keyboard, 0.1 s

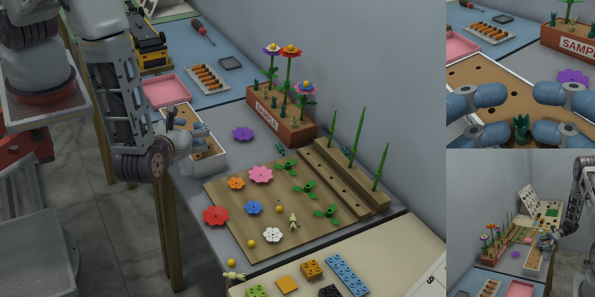R -79 649 850, 32 34 88, 94 -1 -34, 19, tips 18 -17 130, 18 17 131, -18 17 131, -18 -17 130. Base. Camera 734, 0 64 77, 100 0 0

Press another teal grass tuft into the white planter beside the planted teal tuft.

> a2 r6 s7
